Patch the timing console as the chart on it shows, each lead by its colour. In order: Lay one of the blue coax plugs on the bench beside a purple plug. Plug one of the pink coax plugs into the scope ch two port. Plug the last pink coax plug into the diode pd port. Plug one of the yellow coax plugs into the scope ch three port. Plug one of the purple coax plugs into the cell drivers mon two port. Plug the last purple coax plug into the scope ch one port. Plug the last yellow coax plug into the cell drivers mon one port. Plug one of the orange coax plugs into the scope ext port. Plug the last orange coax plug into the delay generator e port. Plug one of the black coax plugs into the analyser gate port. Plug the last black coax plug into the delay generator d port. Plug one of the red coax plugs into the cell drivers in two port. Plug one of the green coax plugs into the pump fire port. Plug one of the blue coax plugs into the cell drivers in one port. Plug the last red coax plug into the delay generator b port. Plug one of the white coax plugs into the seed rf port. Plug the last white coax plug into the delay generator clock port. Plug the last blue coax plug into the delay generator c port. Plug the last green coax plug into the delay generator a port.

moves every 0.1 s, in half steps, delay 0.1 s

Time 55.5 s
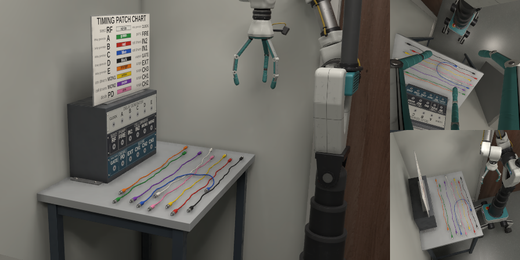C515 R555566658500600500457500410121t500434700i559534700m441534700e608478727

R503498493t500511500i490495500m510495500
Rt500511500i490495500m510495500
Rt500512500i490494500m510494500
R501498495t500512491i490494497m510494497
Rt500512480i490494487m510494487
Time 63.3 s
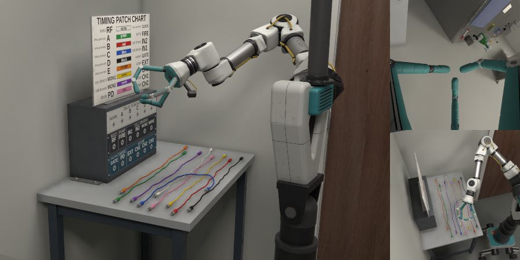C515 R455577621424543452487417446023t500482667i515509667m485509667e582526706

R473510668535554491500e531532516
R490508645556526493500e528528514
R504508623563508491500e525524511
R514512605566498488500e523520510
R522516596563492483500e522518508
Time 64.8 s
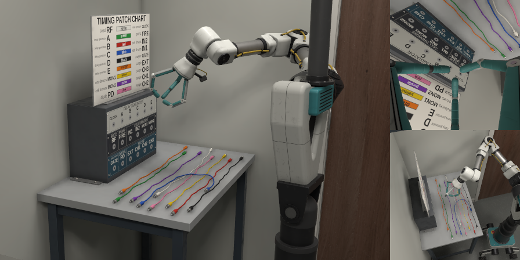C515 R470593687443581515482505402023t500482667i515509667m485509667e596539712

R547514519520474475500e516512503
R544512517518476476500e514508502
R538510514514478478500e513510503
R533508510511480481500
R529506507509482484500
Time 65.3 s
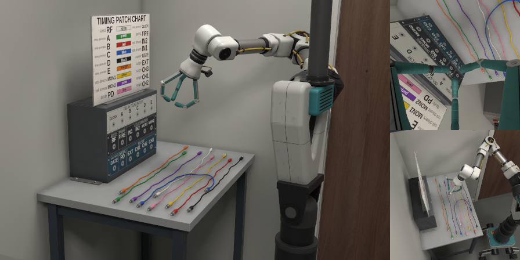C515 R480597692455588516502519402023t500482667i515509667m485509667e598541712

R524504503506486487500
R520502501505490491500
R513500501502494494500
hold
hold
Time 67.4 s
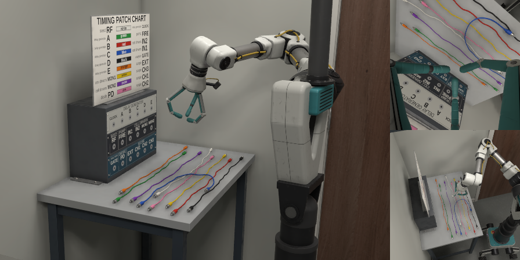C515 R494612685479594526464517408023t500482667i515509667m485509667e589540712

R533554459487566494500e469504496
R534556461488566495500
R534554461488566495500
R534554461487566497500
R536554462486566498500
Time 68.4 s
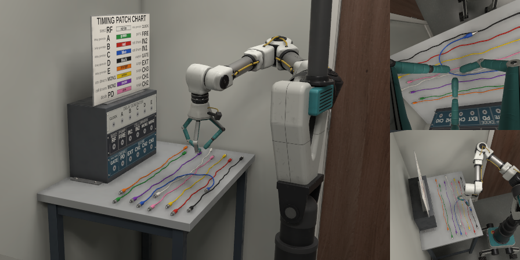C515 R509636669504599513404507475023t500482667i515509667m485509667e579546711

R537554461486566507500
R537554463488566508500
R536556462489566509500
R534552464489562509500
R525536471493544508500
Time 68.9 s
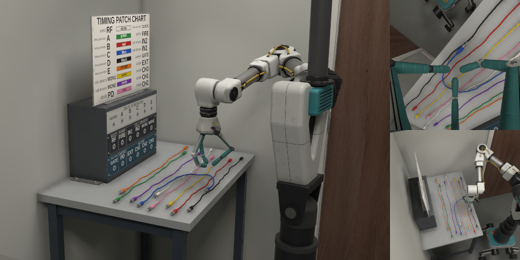C515 R517648661502600503402502522023t500482667i515509667m485509667e584554713

R514518483
R504504493499508502500e510502501
Re506498500
hold
hold
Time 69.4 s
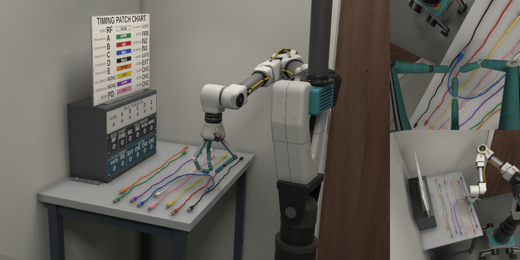C515 R519652658500600500407500536023t500482667i515509667m485509667e587558714

R491520489
R482540479
R475556471
R475558471
R484548478e470522495
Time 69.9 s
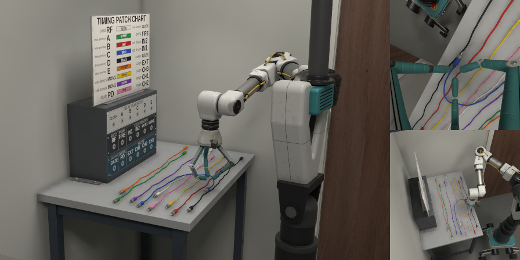C515 R516659655501600500407501536023t500482667i515509667m485509667e582560714

R492538488
R493524496500508503500
R492516501499516502500
R489510504500522500500
R489506504500524500500
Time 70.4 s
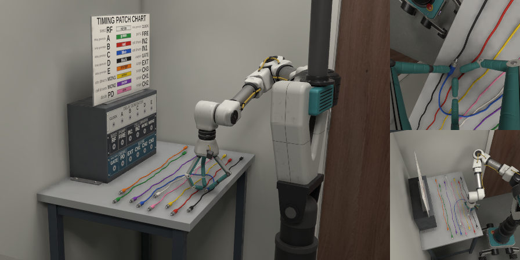C515 R513666654500600500409500541023t500482667i515509667m485509667e577564713

R492502501500518500500
hold
R498498499
hold
hold
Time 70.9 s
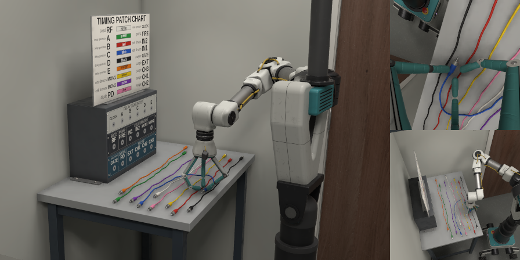C515 R512666654500600500413500549023t500482667i515509667m485509667e576565712

hold
hold
R500500497502502501500
R501502496
R501504496503502500500
R501504496
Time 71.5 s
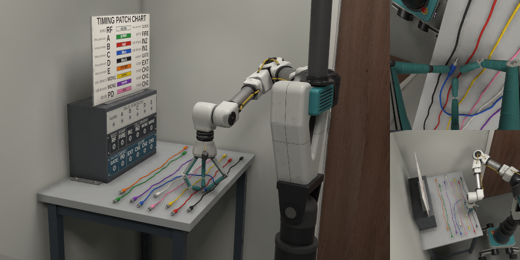C515 R512667654500600500413500550023t500482667i515509667m485509667e576566712

R500504497
R501504498
R501504498
R501506498
R500498497
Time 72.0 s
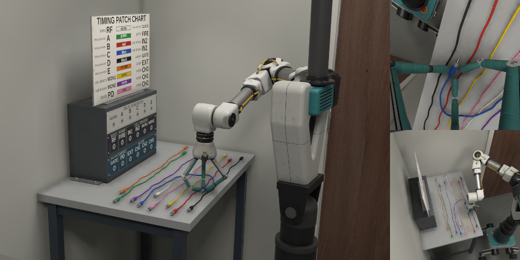C515 R512668654500600501414499550023t500482667i516509667m485509667e576566712

hold
Ri500501502
Rm499501501
hold
hold
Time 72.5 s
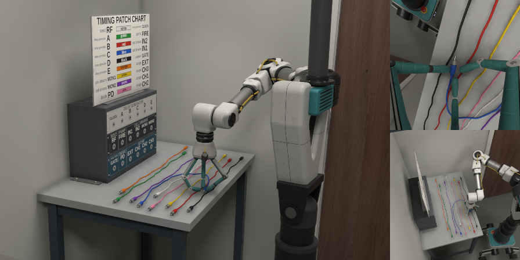C515 R512667654500600501414500550023t500481667i515509667m484509667e576566712

Ri501501501
hold
R501500498
R501502498497500500500
hold
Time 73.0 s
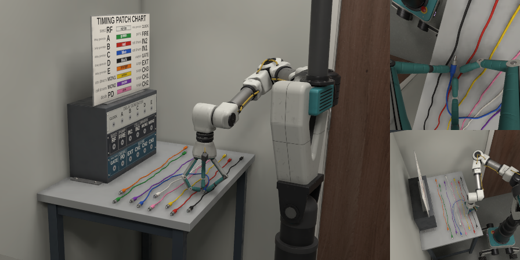C515 R512667654500600501414500550023t500481667i515509667m484509667e576566712

Ri502501502m500500501
hold
hold
Rm499500501
Rt500503500i498499501m502498501
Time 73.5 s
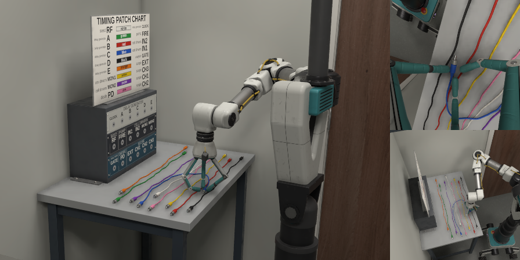C515 R512667654500600499414500550023t500481667i516509667m485509667e577566712

Rt500505500i496498500m504497500
Ri495498500
R503502497t500505500i499500500m501500500
Rt500505501
Rt500499500i498500499
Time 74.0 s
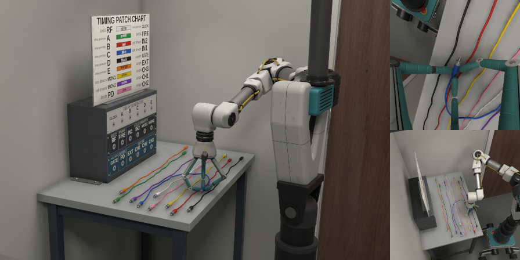C515 R512667654499600500414500550018t500488667i515508668m485508668e577566712

Rt500502498i494497498m506497498
Rt500506496i490495496m509495496
Rt500509495i488494494m511493494
hold
Rt500507497i493494496m506496497
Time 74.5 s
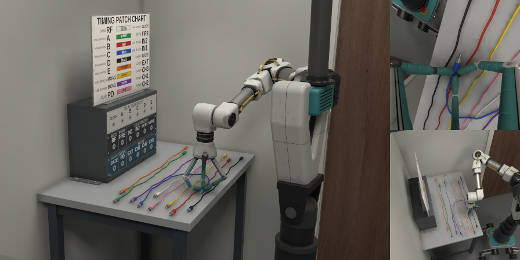C515 R512668654500600499414500550004t500492665i507506664m493505664e577566712

Rt500505499i498496499m503497499
Rt500502501i501497501m500499501
Rt500502501i501496501m500500501
Rt500502501i499497500m502499501
Rt500503500i497497499m503498499
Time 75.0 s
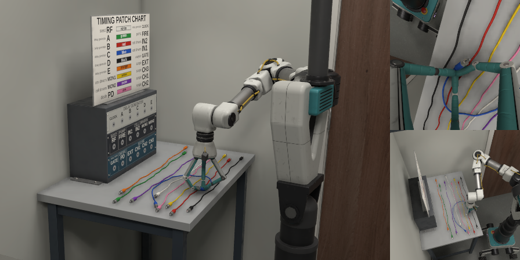C515 R512668654500600499414500550000t500495665i506504665m494504665e577566712

Rt500504499i496496498m505497498
Ri495496498
Rt500500502i499499502m501500502
R501498498t500503502i497498502m503498502
Rt500504501
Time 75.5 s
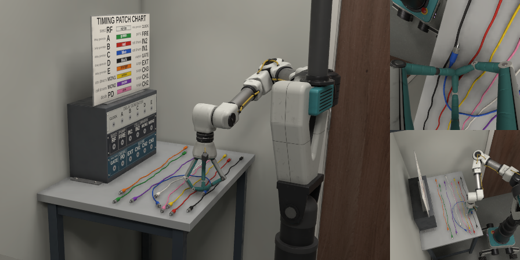C515 R512668654500600499414500550000t500495667i505504668m494504667e576567712

Rt500501499i498498498m501499499
Rt500505497i494496496m506496496
R500498497t500508495i490494493m509494494
Rt500509495i489493493m511493494
Rm510494494
Rt500508495
hold
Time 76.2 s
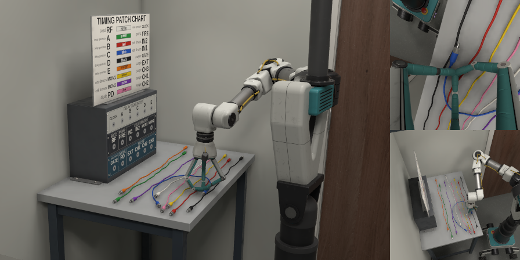C515 R512668654500600499414500550000t500496667i504503668m495503667e576567712

R501492498t500506495i491495494m508496494
R501480498t500499497i498499497m502500497
R501468496t500489499i508505499m493505499
R499464492500498500500t500485501i512507501m488507501
R499468486500494500500
R498476477500490500500t500495501i505503501m495503501
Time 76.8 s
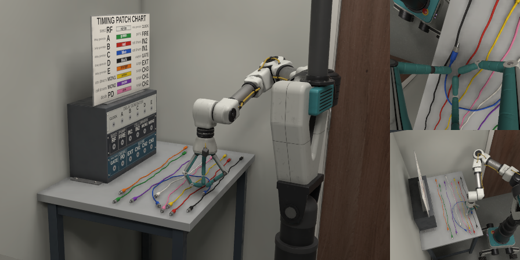C515 R512663654500600499413500550020t500483667i513509668m486509667e577565713

R499484470500486500500
R498490466501486498500
R498498466501486498500t500501500i500499499m500499500
R498504469502486501500
R498510472502488501500i500499500
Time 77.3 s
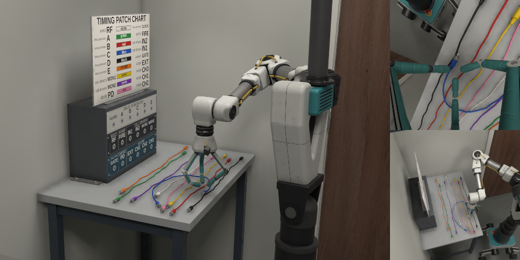C515 R511661648500600500409500541025t500481667i516510667m484510668e573563712

R499516480500492500500
R501522487
R500524494500498500500
R497520500
R492512503e500500500
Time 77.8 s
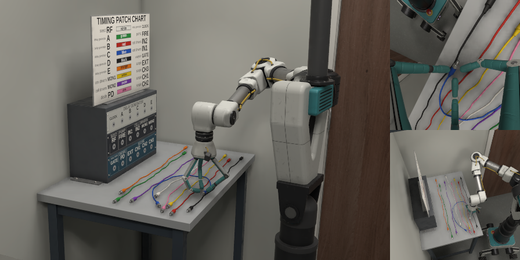C515 R511665645500600500407500537024t500482667i516509668m484509668e569566711

R486506504
R485502502
R486502501
R492504501
R494506500
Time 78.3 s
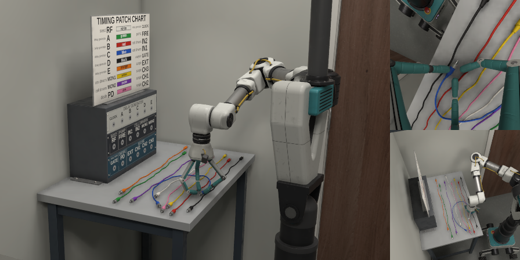C515 R508667646500600500407500537024t500482667i516509668m484509668e568566710

hold
hold
hold
hold
Rt500504500i496498500m504498500
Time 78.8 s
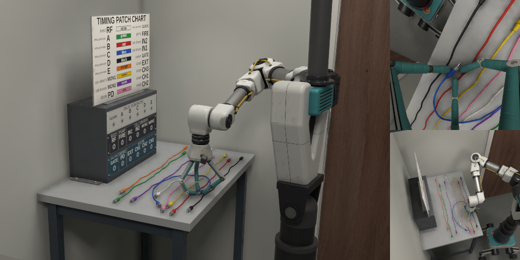C515 R508668647500600500407500537024t500482667i516509668m484509667e567566710

hold
Rt500505500i495497500m504498500
Rt500501500i495497499m504498500
Rt500499500i500500499m504498500
Rt500502499i498498498m501499499
